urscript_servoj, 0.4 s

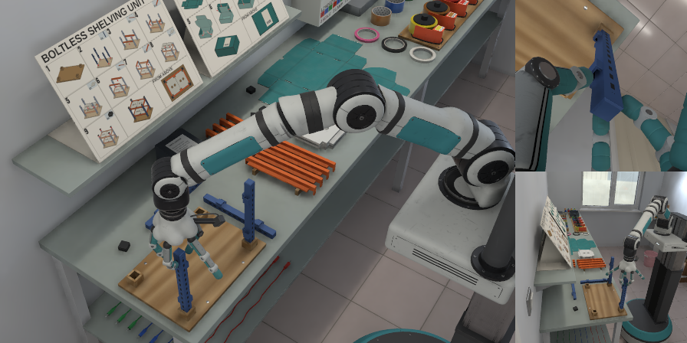R joints -43 54 65 0 61 -28, 560 469 255, 0 0 -100, 32 95 0, 35, tips 0 -26 146, 112 -36 130, 15 21 147, -15 20 146, -112 -36 130. Torso joints 874. Base. Camera -103 1121 1417, 40 -59 -70, -82 -57 1
servoj([-0.7515, 0.9376, 1.1323, 0.0017, 1.0692, -0.4942])
rq_move(198)
set_thumb([0.000, -0.026, 0.146])
set_index([0.112, -0.036, 0.130])
set_middle([0.015, 0.021, 0.147])
set_ring([-0.015, 0.020, 0.146])
set_little([-0.112, -0.036, 0.130])
set_torso([0.874])
set_base([0.000, 0.000, 0.0000])

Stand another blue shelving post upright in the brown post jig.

servoj([-0.7522, 0.9064, 1.1222, 0.0017, 1.1105, -0.4936])
rq_move(197)
set_ring([-0.016, 0.020, 0.146])
set_little([-0.113, -0.037, 0.129])
